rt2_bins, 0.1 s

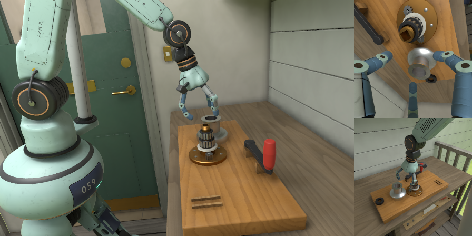R 416 206 177, 24 12 -96, -78 61 -12, 87, tips 0 -52 146, 44 25 146, -44 25 146. Camera 587 -465 414, -36 87 -34, 93 34 -11

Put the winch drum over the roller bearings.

0 126 140 127 129 124 134 98 128 128 128 128 128 128 128 128 128
